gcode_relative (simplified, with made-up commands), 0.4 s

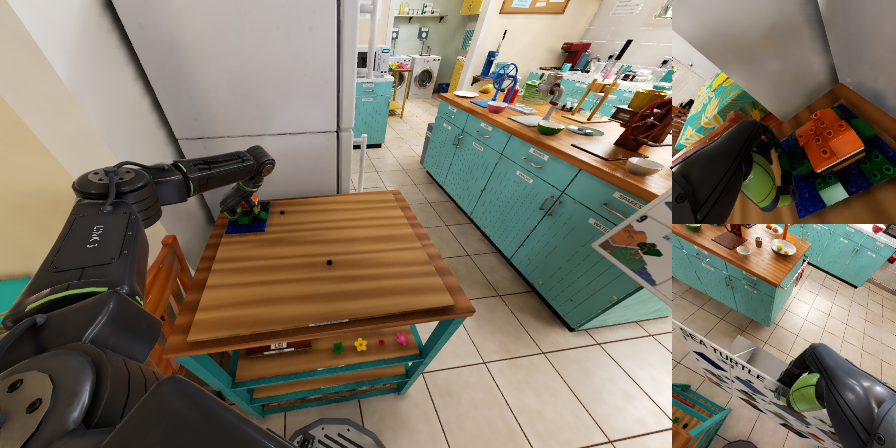R 477 -505 1289, 7 41 -91, 54 -78 -32, 0, tips 15 40 124, 19 53 125, 4 53 126, -13 52 121, -27 51 109. L 488 530 897, 5 -1 -100, 52 -85 3, 16, tips 16 -25 107, 17 -67 108, 6 -45 63, -10 -43 56, -22 -42 51. Base. Head 24 41. Camera 99 32 1359, 69 30 -66, 40 -92 0

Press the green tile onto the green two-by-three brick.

T1 G91 G1 X0.0 Y0.0 Z0.0 A0.0 B0.0 C0.0 S0.4
T2 G91 G1 X0.7 Y0.1 Z-2.5 A0.0 B0.0 C0.0 S0.8
